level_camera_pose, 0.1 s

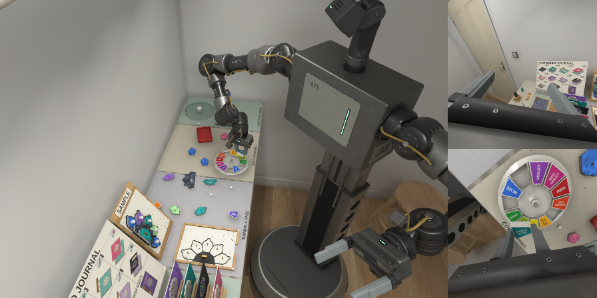R 86 1109 1160, 7 98 17, -89 -1 45, 36. L 220 610 292, -92 15 -37, -27 44 86, 110. Base. Camera 1199, 0 69 73, 100 0 0
R522777540507598517411499545036 L555653323408515463473544586110 B500500500

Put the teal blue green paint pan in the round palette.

R521781531524596515420511559028
